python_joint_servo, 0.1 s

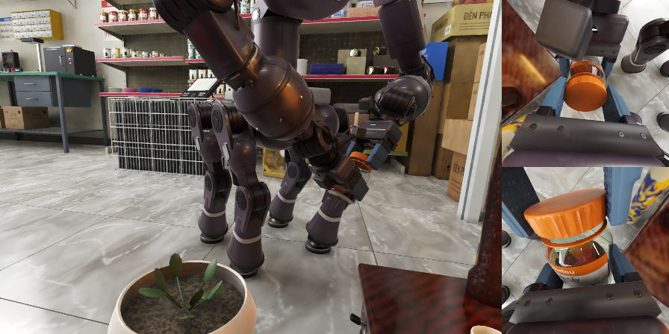R joints 74 49 -94 95 -1 -7 29, 435 -50 351, -1 72 -69, 100 1 0, 71. L joints 48 37 -52 108 35 -47 143, 435 -5 415, 0 -62 -79, -100 6 -5, 60. Torso joints 6. Camera 899 -592 536, -85 49 -20, 50 87 2
right.servo_j([1.299, 0.864, -1.639, 1.661, -0.021, -0.130, 0.514])
right.gripper.move(0.071)
left.servo_j([0.833, 0.640, -0.902, 1.881, 0.608, -0.824, 2.497])
left.gripper.move(0.060)
torso.move(0.006)

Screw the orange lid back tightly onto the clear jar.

right.servo_j([1.302, 0.864, -1.641, 1.664, -0.015, -0.130, 0.518])
right.gripper.move(0.054)
left.servo_j([0.879, 0.671, -0.969, 1.877, 0.586, -0.781, 2.370])
left.gripper.move(0.045)
